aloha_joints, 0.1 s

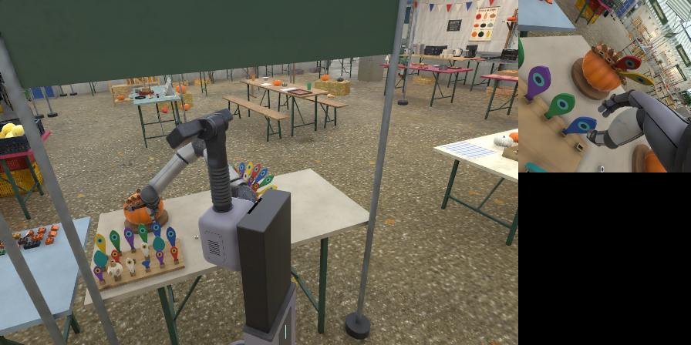R joints 136 20 35 108 -91 -64 120, 519 -124 173, 0 0 -100, 70 -71 0, 33, tips 13 16 104, 20 62 105, 6 62 105, -8 34 55. Torso joints 765. Base. Camera -431 710 936, 39 -81 -43, -91 -41 -5
[2.372, 0.352, 0.614, 1.881, -1.594, -1.124, 2.088, 0.41, 0.013, 0.016, 0.104, 0.020, 0.062, 0.105, 0.006, 0.062, 0.105, -0.008, 0.034, 0.055, 0.765, 0.000, 0.000, 0.000]

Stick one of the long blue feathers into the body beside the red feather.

[2.330, 0.332, 0.592, 1.885, -1.634, -1.094, 2.143, 0.31, 0.013, 0.020, 0.104, 0.020, 0.057, 0.105, 0.006, 0.057, 0.105, -0.008, 0.033, 0.055, 0.765, 0.000, 0.000, 0.000]
